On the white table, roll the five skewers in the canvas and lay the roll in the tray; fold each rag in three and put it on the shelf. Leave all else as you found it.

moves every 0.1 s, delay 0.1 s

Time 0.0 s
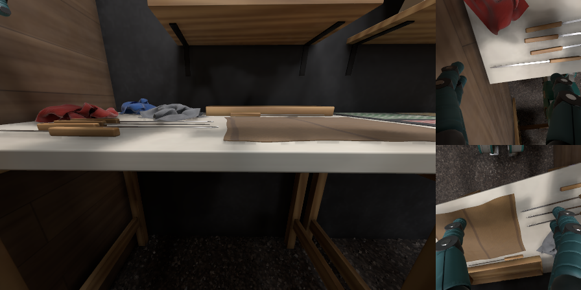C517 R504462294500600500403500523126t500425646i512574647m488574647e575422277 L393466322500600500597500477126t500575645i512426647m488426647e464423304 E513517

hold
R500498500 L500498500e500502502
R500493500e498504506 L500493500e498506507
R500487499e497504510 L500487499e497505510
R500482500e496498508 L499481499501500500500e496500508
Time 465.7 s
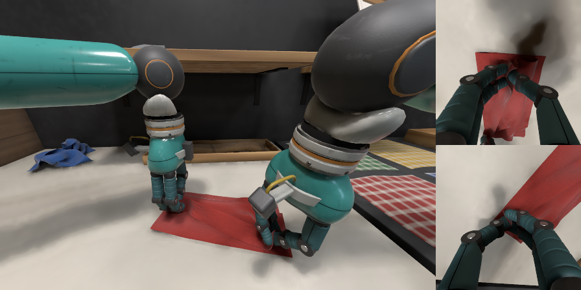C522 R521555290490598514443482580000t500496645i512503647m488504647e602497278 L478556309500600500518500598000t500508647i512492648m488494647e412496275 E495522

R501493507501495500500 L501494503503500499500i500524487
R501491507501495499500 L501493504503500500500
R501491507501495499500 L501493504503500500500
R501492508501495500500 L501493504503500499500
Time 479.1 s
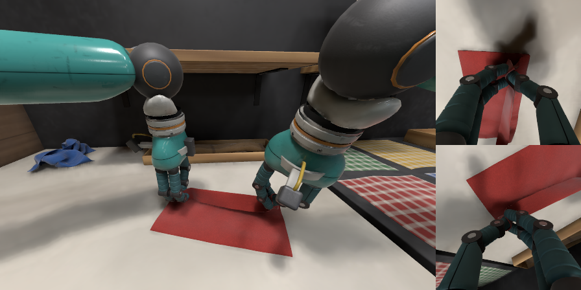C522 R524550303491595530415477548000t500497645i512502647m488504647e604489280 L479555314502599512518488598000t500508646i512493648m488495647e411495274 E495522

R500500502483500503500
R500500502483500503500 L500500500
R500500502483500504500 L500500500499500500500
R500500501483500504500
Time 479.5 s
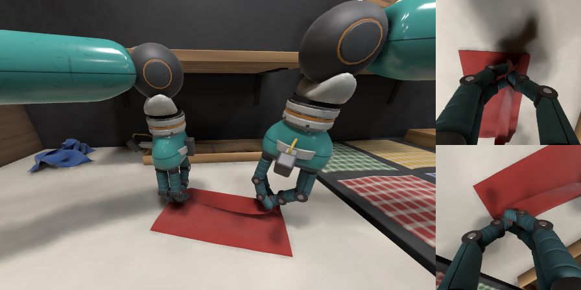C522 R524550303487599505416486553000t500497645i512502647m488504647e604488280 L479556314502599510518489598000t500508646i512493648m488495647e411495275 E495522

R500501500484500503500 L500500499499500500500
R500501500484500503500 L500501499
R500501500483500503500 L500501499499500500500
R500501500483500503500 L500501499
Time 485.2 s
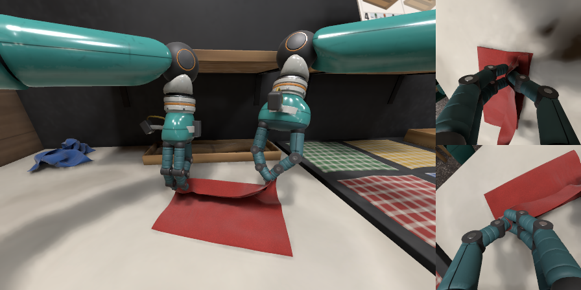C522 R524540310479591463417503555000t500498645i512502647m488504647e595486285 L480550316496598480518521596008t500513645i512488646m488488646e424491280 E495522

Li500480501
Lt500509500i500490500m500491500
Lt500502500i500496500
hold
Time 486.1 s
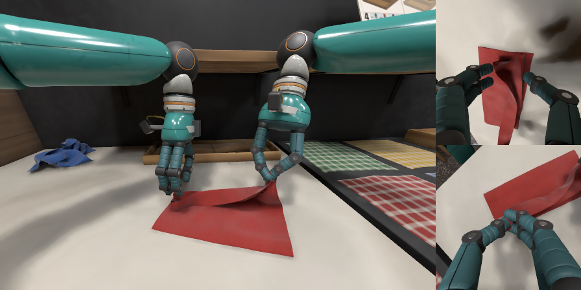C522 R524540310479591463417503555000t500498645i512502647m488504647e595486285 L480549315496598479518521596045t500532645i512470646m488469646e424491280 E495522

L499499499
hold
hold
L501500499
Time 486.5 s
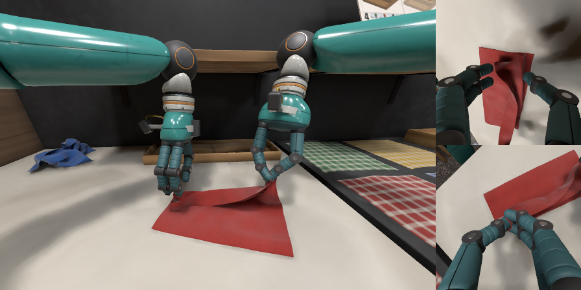C522 R524540310479591463417503555000t500498645i512502647m488504647e595486285 L479549315496598479517521596045t500532645i512470646m488469646e423491280 E495522

L500499499
L500499499
hold
hold
L502499498502500498500
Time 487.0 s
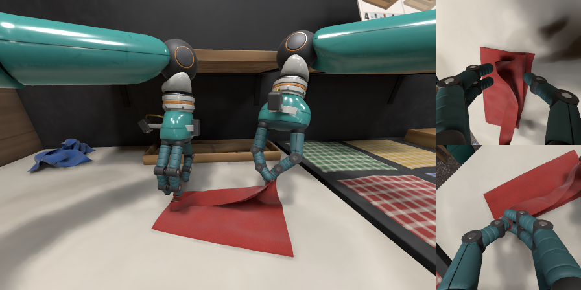C522 R524540310479591463417503555000t500498645i512502647m488504647e595486285 L479549315496598479517521596045t500532645i512470646m488469646e423491280 E495522

L504498496505500496500e488498497
L506496494509499494500
L508493492512499492500
L509494490513500491500
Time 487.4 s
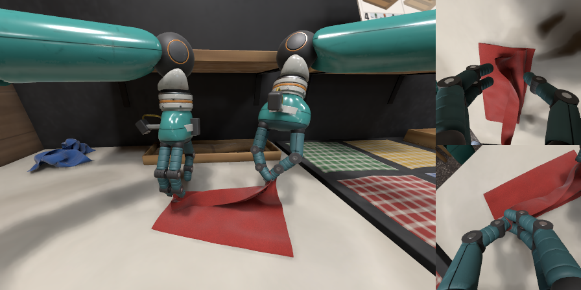C522 R524540310479591463417503555000t500498645i512502647m488504647e595486285 L482548313503599490518510598045t500532645i512470646m488469646e416491278 E495522

L511495491513500490500
L515498493513500490500
L518500494513501490500
L520502495513502490500
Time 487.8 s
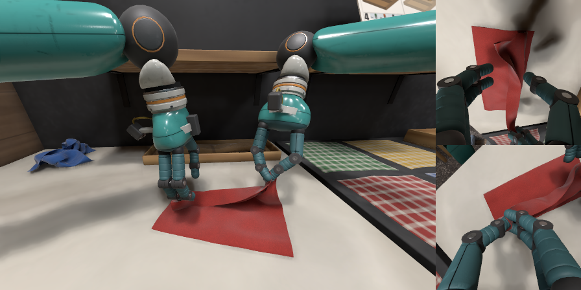C522 R524541310479590463417503555000t500498645i512502647m488504647e595486285 L489546310520597512518484597045t500532645i512470646m488469646e408494274 E495522

L521504496513503490500
L522506496513503490500
L522506497512502490500
L522507498511502490500
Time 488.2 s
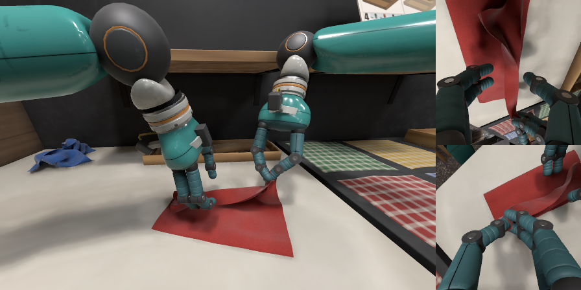C522 R524541310479590463417503555000t500498645i512502647m488504647e595486285 L497548309533590528518465592045t500532645i512470646m488469646e407501270 E495522

L521508501510502491500
L518510505508502494500
L514510509505502496500
L510508509503501498500
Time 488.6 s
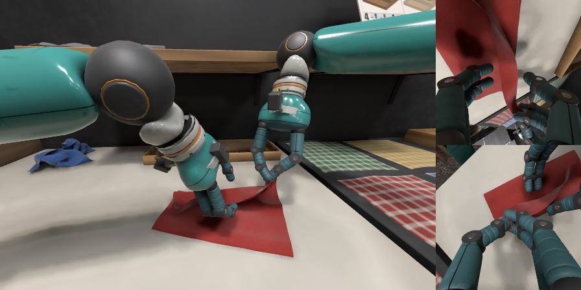C522 R524541310479591463417503555000t500498645i512502647m488504647e595486285 L507552311544581538516451586045t500532645i512470646m488469646e409508268 E495522

L505505507
L502502504
hold
hold
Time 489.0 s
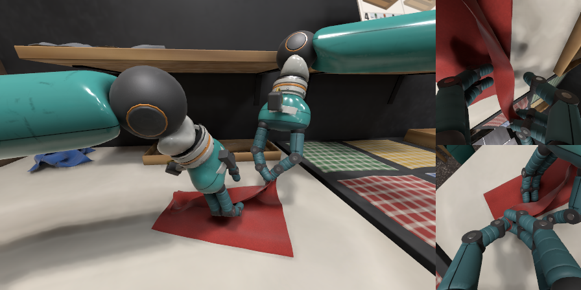C522 R524541310479591463417503555000t500498645i512502647m488504647e595486285 L509553313545580539516450585045t500532645i512470646m488469646e410509269 E495522

L501500502
L501501503
L501501506
L501501508
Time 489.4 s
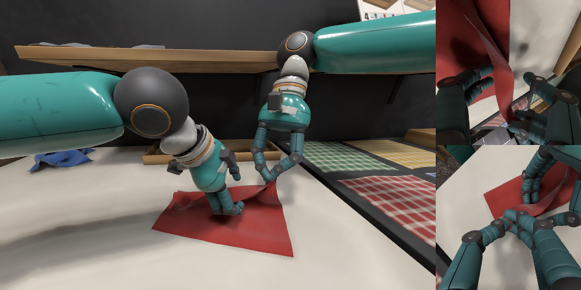C522 R524541310479591463417503555000t500498645i512502647m488504647e595486285 L509553315545580539515450585045t500532645i512470646m488469646e411508269 E495522

L501499508
L500498508
L497496506
L495495504
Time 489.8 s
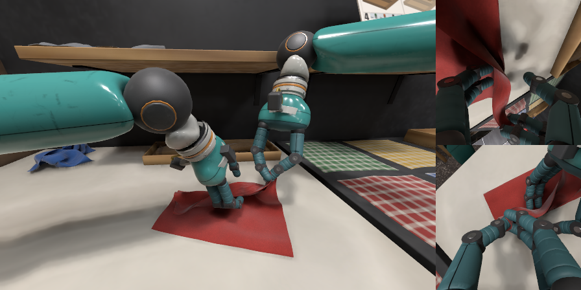C522 R524541310479590463417503555000t500498645i512502647m488504647e595486285 L508552318545580539515450585045t500532645i512470646m488469646e412507270 E495522

L495495502
L497497501
hold
hold
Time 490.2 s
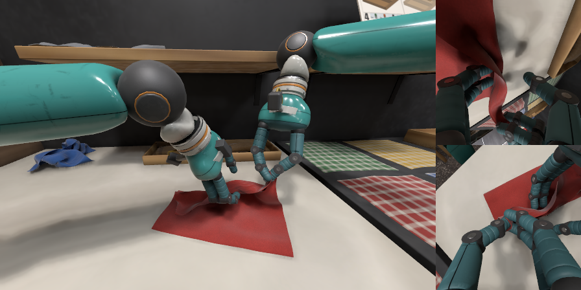C522 R524541310479590463417503555000t500498645i512502647m488504647e595486285 L507551318545580539515450585045t500532645i512470646m488469646e410506270 E495522

R500499500 L500500498
R500498500501500499500 L500501496
R499496499502500499500 L500502494
R499495499503500500500 L501503491
R500494499504500500500 L502503490
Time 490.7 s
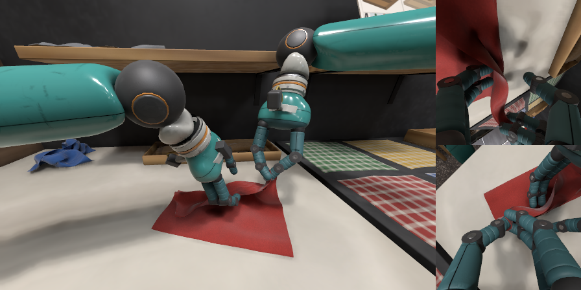C522 R524539310480591465417502555000t500498645i512502647m488504647e596485285 L507551316545580539515450585045t500532645i512470646m488469646e410507269 E495522

R500494499504500499500 L502503491
R499494498503500499500 L503503491
R498494497503500500500 L504503492
R498495498502500500500 L504502494
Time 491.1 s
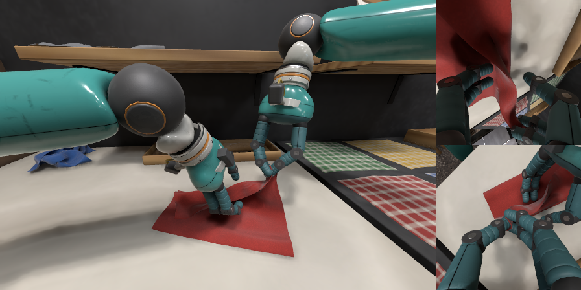C522 R523537309481593470417500555000t500498645i512502647m488504647e597484284 L508553312545580539515450585045t500532645i512470646m488469646e410509269 E495522

R499496499501500500500 L503502496
hold
hold
hold
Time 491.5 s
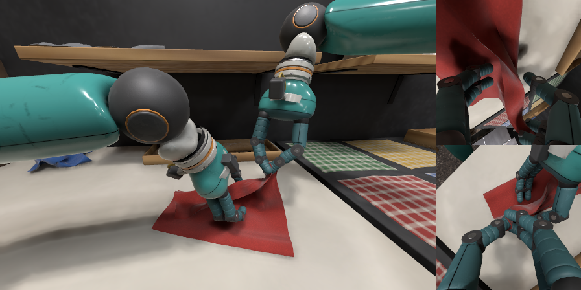C522 R523536309480594472417499555000t500498645i512502647m488504647e598483284 L509554311545580539515450585045t500532645i512470646m488469646e411509269 E495522

hold
L500500502
L501500504
L502500506
L502501509
L501500510
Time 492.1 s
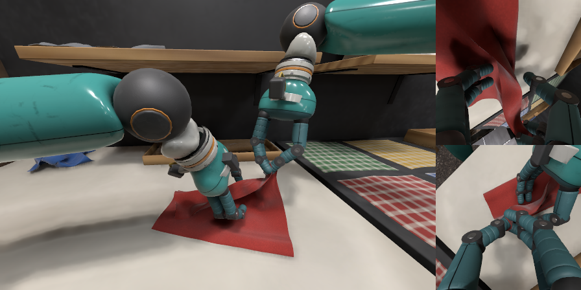C522 R523536309480594472417499555000t500498645i512502647m488504647e598483284 L510554313545581539515450585045t500532645i512470646m488469646e412509269 E495522

L501498509
L500496507502500499500
L499494504504500499500
L497492501505500499500
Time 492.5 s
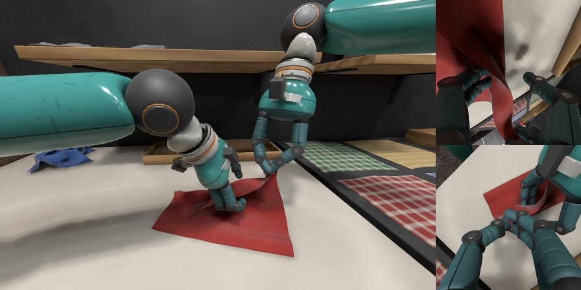C522 R523536309480594472417499555000t500498645i512502647m488504647e598483284 L510552316545579541515448584045t500532645i512470646m488469646e412508270 E495522

L497490499506500499500
L497491499507500499500
L497491498508500499500
L496491497509499499500
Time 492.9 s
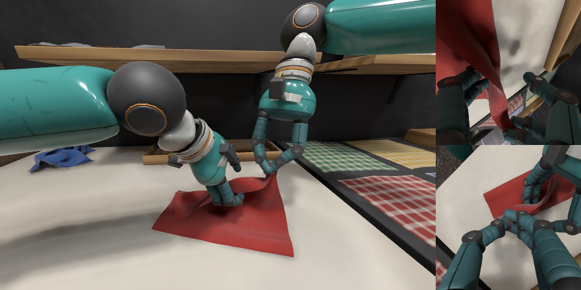C522 R523536309480594472417499555000t500498645i512502647m488504647e598483284 L509548316547573549514439578045t500532645i512470646m488469646e409508268 E495522

L496492496509499499500
L496492496509499500500
L496492497509499500500
L497494498507499500500
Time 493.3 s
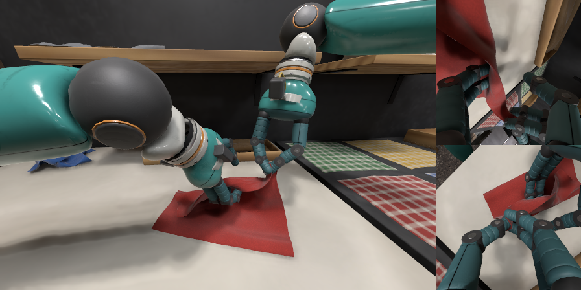C522 R523536309480594472417499555000t500498645i512502647m488504647e598483284 L507544315546567559513430570045t500532645i512470646m488469646e406511265 E495522

L499496498504499500500
L500498499502500500500
hold
hold
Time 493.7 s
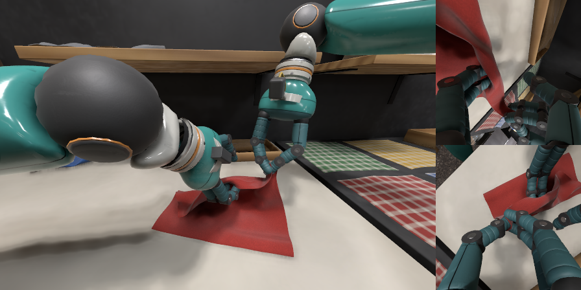C522 R523536309480594472417499555000t500498645i512502647m488504647e598483284 L507543314546563563512426566045t500532645i512470646m488469646e406511265 E495522

L499502499t500496500i500504500m500504500
L499502498t500495500i500505500
L499502498t500495500m500504500
L499503498t500495500i500505500m500504500
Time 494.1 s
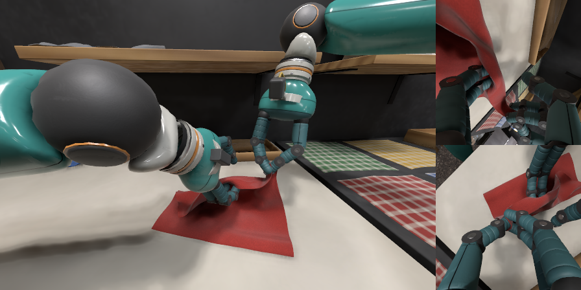C522 R523536309480594472417499555000t500498645i512502647m488504647e598483284 L506543314546563563512426566037t500527645i512474646m488473646e406512264 E495522

L500503498t500495500i500505500m500504500
L500502498t500495500m500504500
L500502498t500495500i500505500m500504500
L499502498t500495500i500505500m500504500
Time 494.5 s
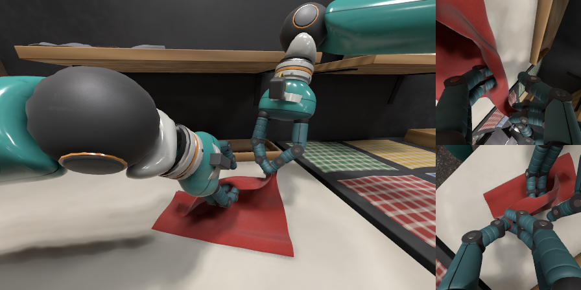C522 R523536309480594472417499555000t500498645i512502647m488504647e598483284 L506545313546563563512426566027t500522645i512479646m488477646e405513264 E495522

L499502498t500495500m500504500
L500503498t500495500i500505500m500504500
L500503498t500495500i500505500m500504500
L500502498t500495500m500504500
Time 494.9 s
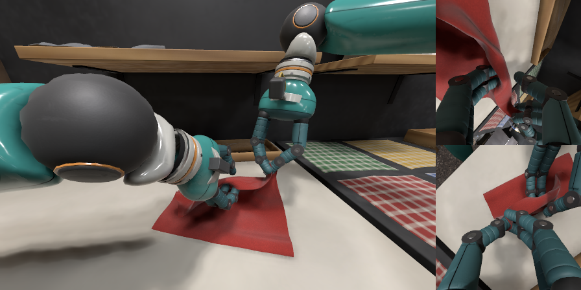C522 R523536309480594472417499555000t500498645i512502647m488504647e598483284 L506546312546563563512426566016t500516645i512484646m488482646e405513263 E495522

L499502498t500495500i500505500m500504500
L499502498t500495500i500505500m500504500
L499502498t500495500i500505500m500504500e500505496
L500502498t500495500i500505500m500504500
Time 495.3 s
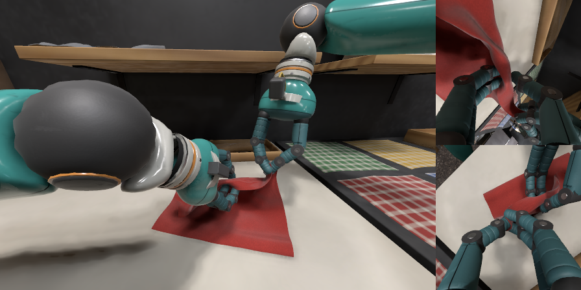C522 R523535309480594472417499555000t500498645i512502647m488504647e598483284 L506547311546563563512426566004t500509645i512490647m488487646e405515262 E495522

Lt500495500i500505500m500504500
L500501500t500495500i500505500m500504500
Lt500495500i500505500m500504500
Lt500495500i500506500m500504500
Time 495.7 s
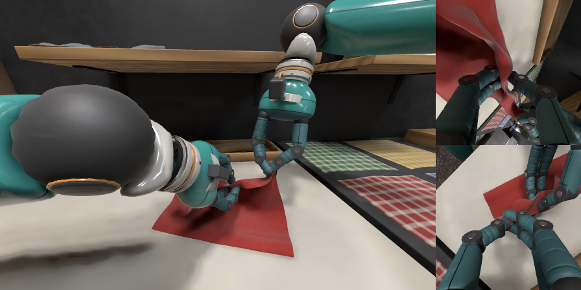C522 R523536309480594472417499555000t500498645i512502647m488504647e598483284 L506547311546563563512426566000t500505647i512493648m488490647e405515262 E495522

Li500507499m500505500
Lt500498499m500506500
Li500505498m500506499
Lm500507499
Lt500494498i500506498m500503499
R500501500501500500500 Lt500490496i500508496m500506497
